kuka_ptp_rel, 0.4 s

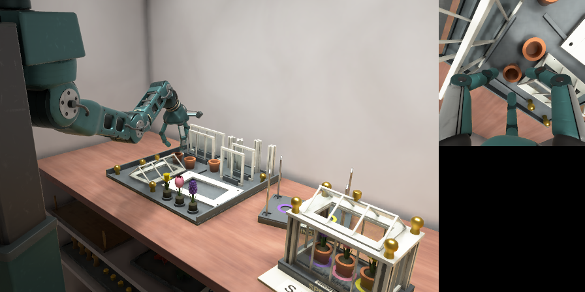R joints -1 59 52 -14 -68 -162, 734 -18 94, 8 -3 -100, -95 29 -8, 56, tips 0 -36 152, 31 18 152, -31 18 152. Torso joints 585. Base. Camera -523 -533 573, 91 25 -34, 27 -96 2

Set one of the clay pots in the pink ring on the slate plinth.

PTP_REL {A1 -0.33, A2 -0.42, A3 -2.50, A4 -0.34, A5 2.76, A6 0.78}
GRIP(56.6)
